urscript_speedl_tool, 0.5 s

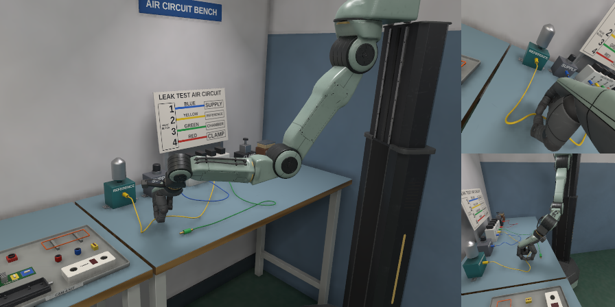R -233 565 1100, -12 99 -5, -36 1 93, 0, tips 22 46 129, 25 63 131, 9 54 78, -14 51 70. Base. Camera 1413, 1 28 96, 100 -3 0

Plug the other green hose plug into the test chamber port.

speedl(in_tool([0.023, 0.063, 0.055, 0.01, 0.00, -0.13]), a=5)
rq_move(255)
set_thumb([0.002, 0.005, -0.002])
set_index([0.000, -0.007, -0.003])
set_middle([0.000, 0.000, -0.002])
set_ring([0.000, 0.002, -0.005])
set_base([0.000, 0.000, 0.000])
